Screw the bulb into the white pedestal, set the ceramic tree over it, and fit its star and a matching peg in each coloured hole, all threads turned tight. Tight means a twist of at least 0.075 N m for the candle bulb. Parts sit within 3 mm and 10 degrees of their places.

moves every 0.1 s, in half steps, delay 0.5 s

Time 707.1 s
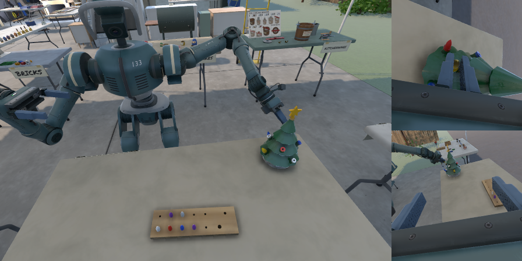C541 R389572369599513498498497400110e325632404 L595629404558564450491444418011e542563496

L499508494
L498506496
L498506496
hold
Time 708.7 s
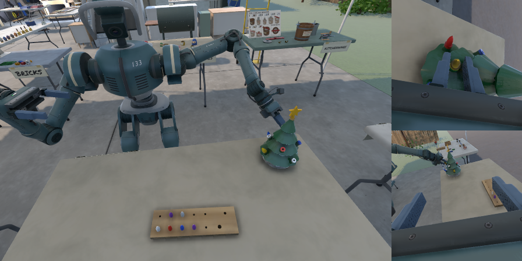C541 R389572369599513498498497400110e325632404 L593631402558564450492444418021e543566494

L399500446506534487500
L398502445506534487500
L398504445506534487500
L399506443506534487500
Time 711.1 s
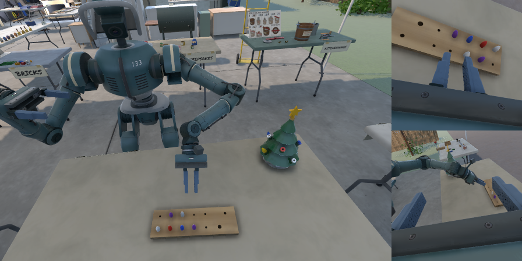C541 R389572369599513498498497400110e325632404 L484646326495567426400494501021e535607426

hold
hold
hold
L500516487
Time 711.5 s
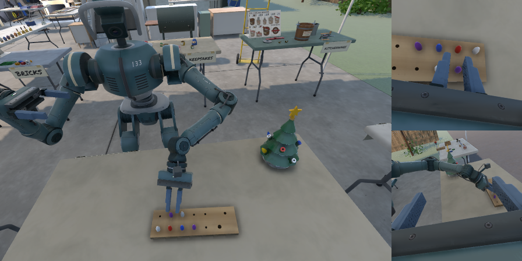C541 R389572369599513498498497400110e325632404 L473649316488569429401500516021e525608414

L500532474
L498538470503500500500
L499528473
L496520476
L496516479
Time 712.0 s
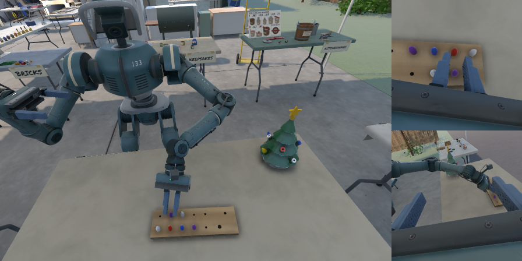C541 R389572369599513498498497400110e325632404 L473650316488569429401500516021e524608414

hold
L498502496
hold
hold
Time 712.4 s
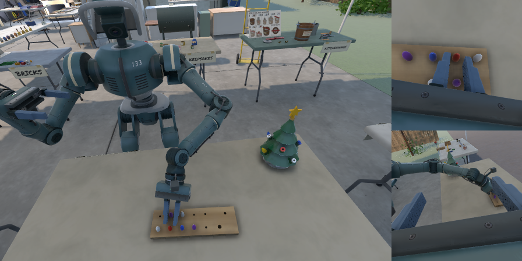C541 R389572369599513498498497400110e325632404 L473656310488570429401500516021e519611410

L500500500500500500478
hold
hold
hold
L502490501
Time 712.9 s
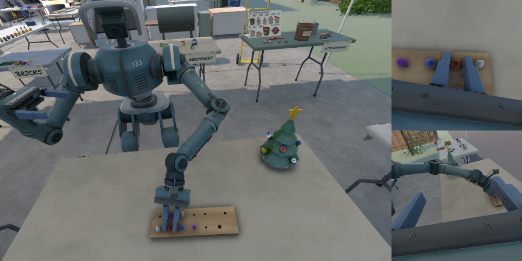C541 R389572369599513498498497400110e325632404 L472658307488570429401500516021e518611409

L502474501
L512456504501492496500
L531446512505482491500
L558452527509474486500
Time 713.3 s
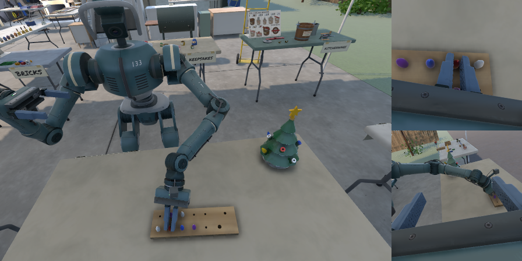C541 R389572369599513498498497400110e325632404 L472658307488570429401500516012e518611409

L586468540510470485500
L603482548510468485500e541474528
L609486550511468486500
L609488553513468484500
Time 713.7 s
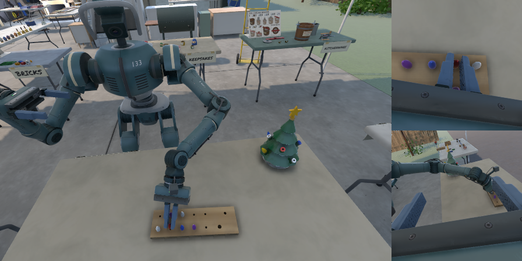C541 R389572369599513498498497400110e325632404 L474652308493571430401502512011e520608409

L608488554511468483500
L608486552511468483500
L608486552511468483500
L608486554511468483500
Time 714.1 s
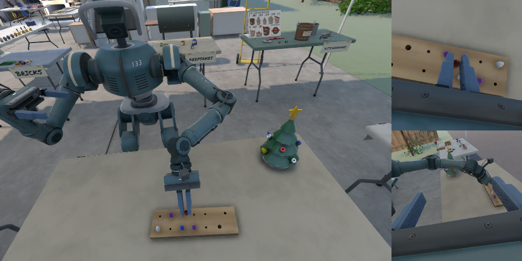C541 R389572369599513498498497400110e325632404 L492645317515575435401512490011e528602415

L607486556511468483500
L607484556510468485500
L608484554510466485500
L608484554511468483500
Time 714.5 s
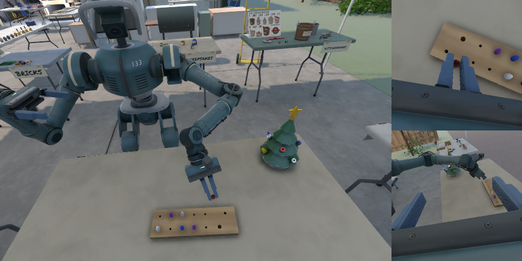C541 R389572369599513498498497400110e325632404 L515642329537577448408524470011e534599422

L605484555511468483500e517480524
L604484556510468485500
L604482556510468485500
L595484551511470486500
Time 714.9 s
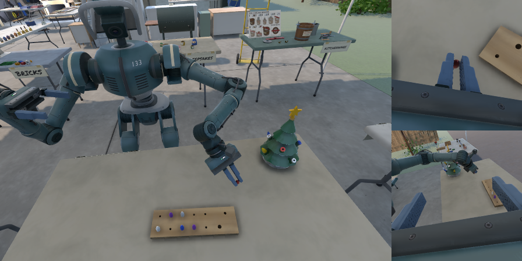C541 R389572369599513498498497400110e325632404 L538639341556575464421537451011e539596429

L575488541509476489500
L548492526505486491500
L521496512
L505498504501498498500
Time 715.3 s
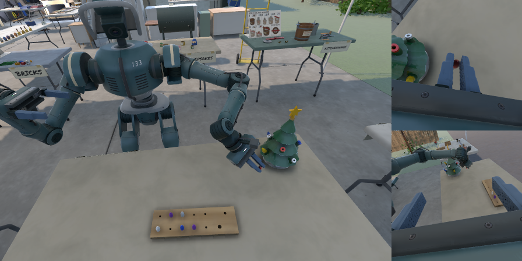C541 R389572369599513498498497400110e325632404 L562635355572569488441550437011e542593433

hold
hold
L517486511500502500500
L532472524
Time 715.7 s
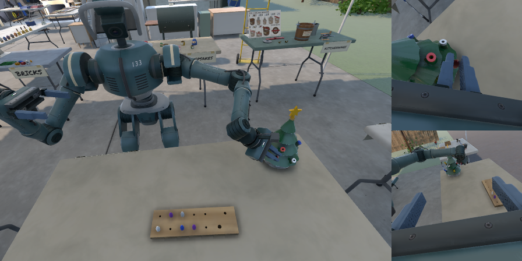C541 R389572369599513498498497400110e325632404 L574633361577564499452556433011e543592435

L536476529500502500500
L527490524500502500500
L513500513
hold
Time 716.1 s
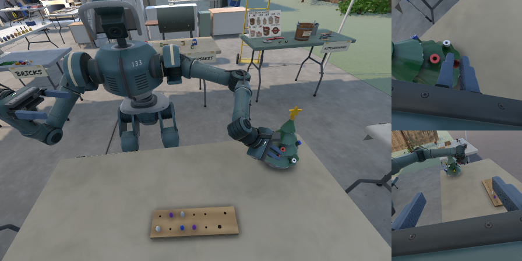C541 R389572369599513498498497400110e325632404 L574632362577564500452557433011e544592436

L500500500
hold
hold
L500502503
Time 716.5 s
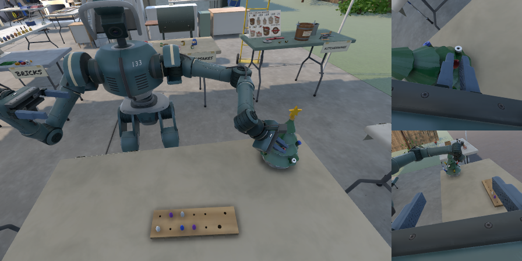C541 R389572369599513498498497400110e325632404 L580629367577564499451557433011e546590442

L502504504
L503508505
L503508505
L503508505
L503510505
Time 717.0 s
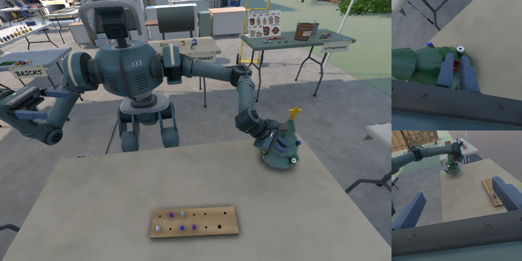C541 R389572369599513498498497400110e325632404 L580629367576564499451557433011e546590442

L502510507
L502508507
L502506504
L502506504
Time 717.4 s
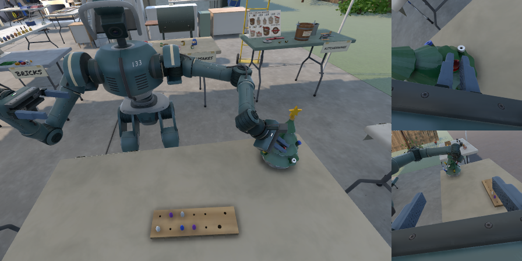C541 R389572369599513498498497400110e325632404 L581630369576564499451557433011e546590443

hold
hold
L500500500500500500500
hold
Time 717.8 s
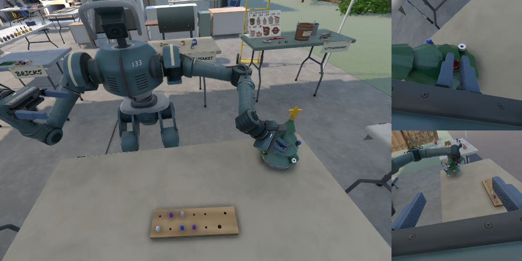C541 R389572369599513498498497400110e325632404 L581632370577564499451557433011e547591444

hold
hold
L500500500500500500510
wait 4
L490486497
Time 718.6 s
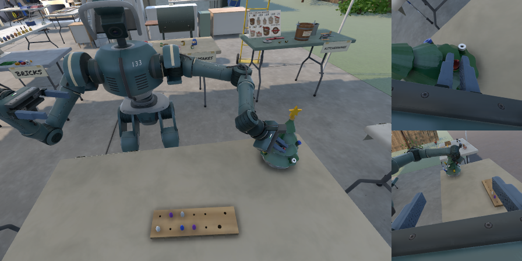C541 R389572369599513498498497400110e325632404 L581632370577564498451556433012e547591444

L475470490
L446474477497508503500
L420494466492516509500
L404514460490522512500
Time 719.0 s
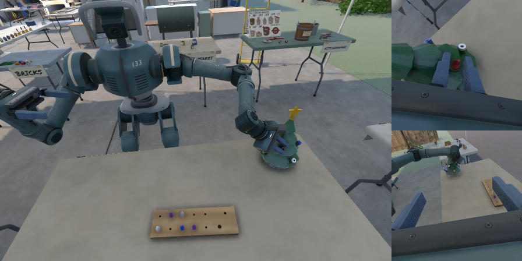C541 R389572369599513498498497400110e325632404 L581632370577564498451556433021e547591444

L398524458487526516500
L395528455487528516500
L395528455487528516500
L392530456488528518500
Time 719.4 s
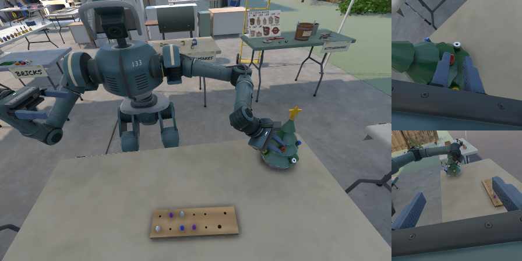C541 R389572369599513498498497400110e325632404 L571628365575566492446553435021e546590442

L392530456488526518500e487512474
L392528456486526517500e486514473
L393526457487528516500e484514472
L392528458487528516500
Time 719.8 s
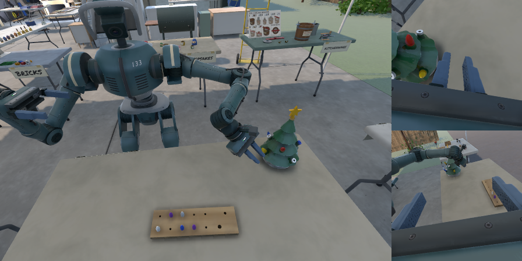C541 R389572369599513498498497400110e325632404 L549634355564572472429541443021e545593438

L392526456486528517500
L390526457486528517500
L390526457486528517500
L390526457486528517500
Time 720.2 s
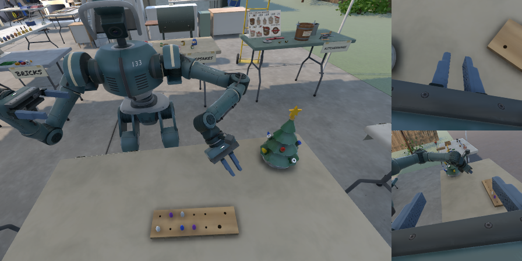C541 R389572369599513498498497400110e325632404 L523641344545575452413525457021e542596433

L394524460486526517500
L407520465489522514500e472520472
L426516473490518510500
L459508484493512505500
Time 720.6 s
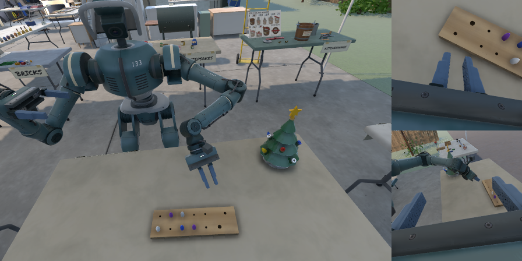C541 R389572369599513498498497400110e325632404 L503646336528574439405513472021e536602426

L484504495
hold
hold
L501516486499500502500
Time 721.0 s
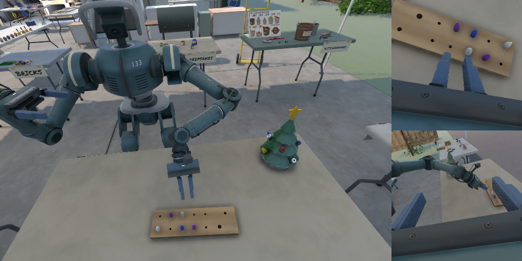C541 R389572369599513498498497400110e325632404 L482650328509570429401501489021e530607420

L502530473
L501534470
L503524471
L502518476
L502514481
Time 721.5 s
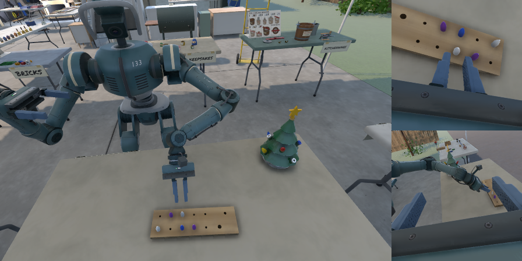C541 R389572369599513498498497400110e325632404 L482651327508570429401501490021e529608419

L500508490
L501502496
hold
L500500500
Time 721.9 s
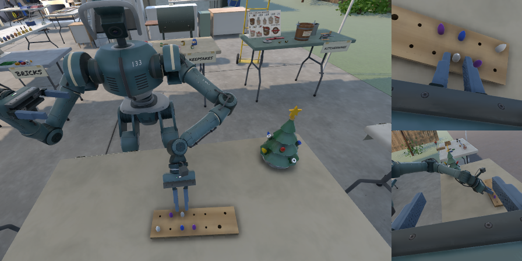C541 R389572369599513498498497400110e325632404 L482657320507569428401500490021e526610416

L500500500500500503478
hold
L500500500500500500500
L500500500
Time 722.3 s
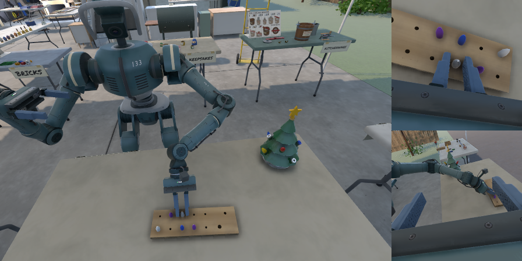C541 R389572369599513498498497400110e325632404 L482658319507569428401500490021e525611416

L500498500
L500482500
L503464503500502497500
L517448514499508492500
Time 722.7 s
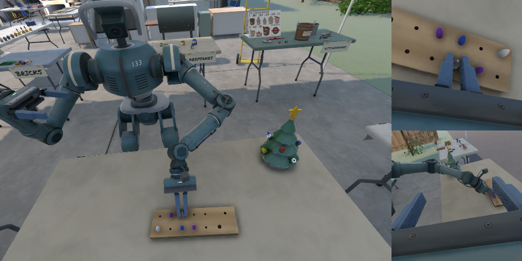C541 R389572369599513498498497400110e325632404 L482658319507569428401499490012e525611416

L534442531499514486500
L557456554498518483500e561456555
L572474569498518483500
L582484577498518483500
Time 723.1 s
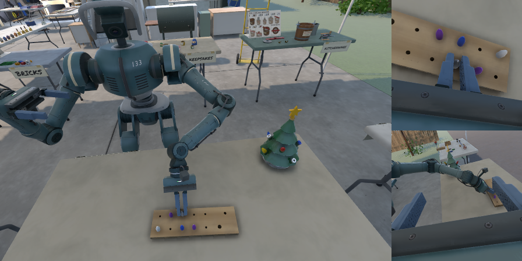C541 R389572369599513498498497400110e325632404 L483655319507569428400500490012e526610416

L580486579498520483500
L582486580500520482500
L580486579500520482500
L580486576500520482500
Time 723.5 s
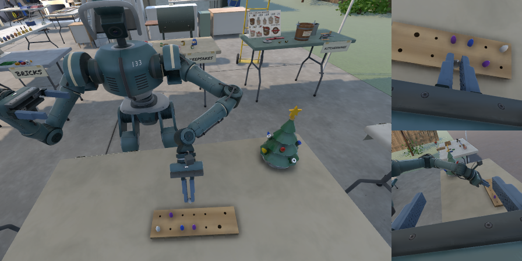C541 R389572369599513498498497400110e325632404 L495645331506568427401512503012e537601427

L582486577500518482500
L583486578498518483500
L580486579498520483500
L579486577500520482500
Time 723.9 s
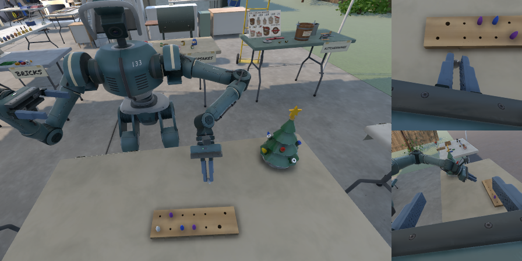C541 R389572369599513498498497400110e325632404 L510642346504567426404524516012e548593449

L580486576500520482500
L576488572498518483500
L569490567500518484500e477450564
L565490563500516484500e475456552
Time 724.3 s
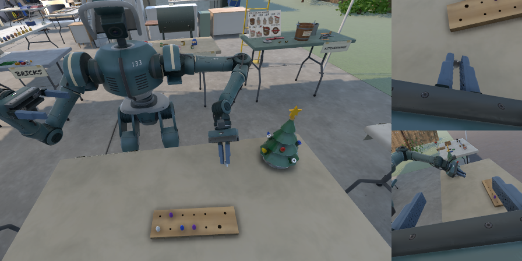C541 R389572369599513498498497400110e325632404 L527639364502566425411535528012e550583472

L561488555499514486500e478480549
L559488554499514486500e479510555
L553488549499514489500e480522553
L546490545499514489500
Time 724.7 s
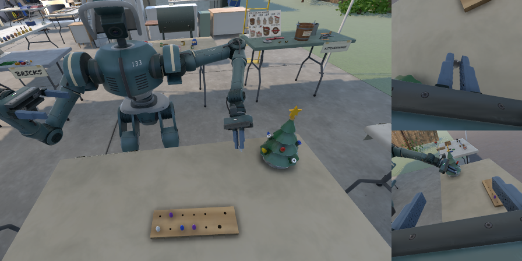C541 R389572369599513498498497400110e325632404 L543636379500565424420546539012e546572490

L529494531
L513498513500504497500
L502500501
hold
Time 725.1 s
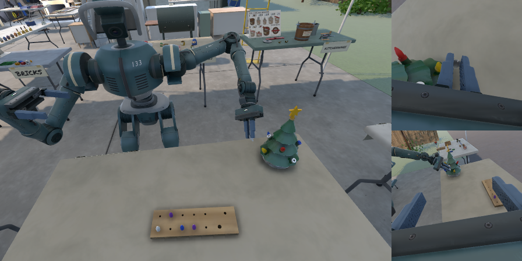C541 R389572369599513498498497400110e325632404 L556634391499564423429553545012e541571501

hold
L515490494
L539476488500500497500
L547476484
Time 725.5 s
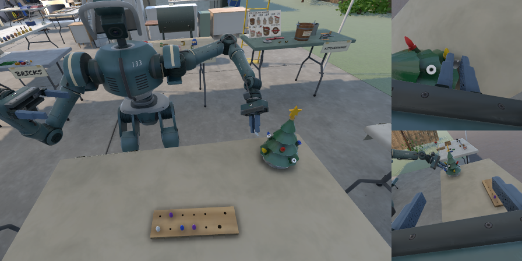C541 R389572369599513498498497400110e325632404 L559633395498564423432556548012e539574505

L541488487
L526496490
hold
hold
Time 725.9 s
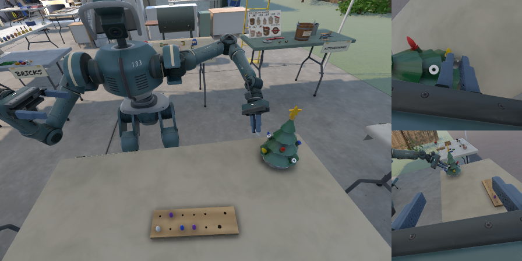C541 R389572369599513498498497400110e325632404 L563631394498564423433556548011e540574504

hold
L502502501
L503504500500502500500
L506506499
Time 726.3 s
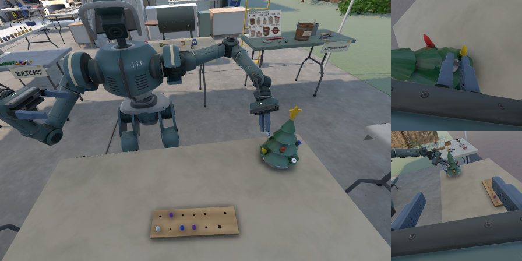C541 R389572369599513498498497400110e325632404 L569629392499564423433556548011e542576501

L505510497
L505510497
L505508497
L506508499
L506508499
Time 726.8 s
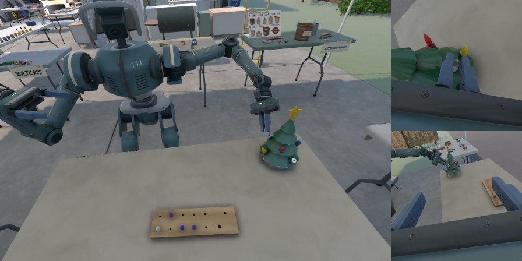C541 R389572369599513498498497400110e325632404 L569630392498564423433557549011e542577501

L505508497
L505506497
L504504498
L503504500
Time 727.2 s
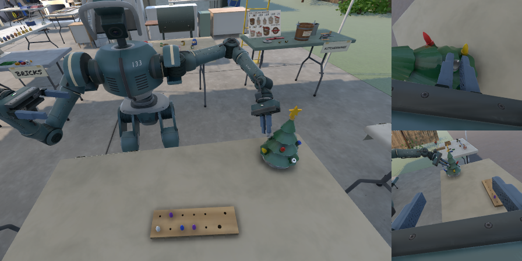C541 R389572369599513498498497400110e325632404 L570632392498564423433556549011e542577500

hold
hold
L500502500
hold
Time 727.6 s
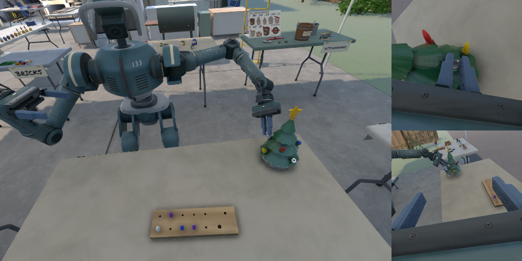C541 R389572369599513498498497400110e325632404 L571633391498564423433556549011e543578499

hold
hold
L500500500
hold
hold
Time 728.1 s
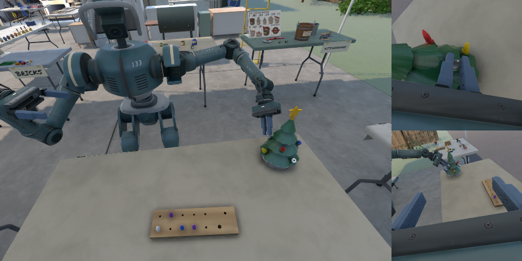C541 R389572369599513498498497400110e325632404 L571633391498564423433557549011e543578499

hold
L500500500500500500510
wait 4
L497486510
L488470524
